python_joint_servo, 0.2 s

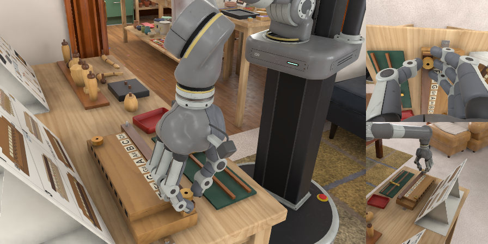R joints 15 68 67 70 -91 90 39, 742 203 78, 4 -2 -100, 96 -29 4, 21, tips 0 -21 175, 30 15 176, 0 23 178, -30 15 176. Torso joints 720. Camera 1088 528 476, -63 -62 -48, -71 71 1
arm.servo_j([0.255, 1.195, 1.167, 1.227, -1.593, 1.575, 0.680])
arm.gripper.move(0.021)
arm.move_thumb(0.000, -0.021, 0.175)
arm.move_index(0.030, 0.015, 0.176)
arm.move_middle(0.000, 0.023, 0.178)
arm.move_ring(-0.030, 0.015, 0.176)
torso.move(0.720)

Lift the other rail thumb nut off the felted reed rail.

arm.servo_j([0.269, 1.201, 1.181, 1.232, -1.591, 1.565, 0.269])
arm.gripper.move(0.006)
arm.move_thumb(0.000, -0.010, 0.171)
arm.move_index(0.030, 0.014, 0.176)
arm.move_middle(0.000, 0.013, 0.175)
arm.move_ring(-0.030, 0.014, 0.176)
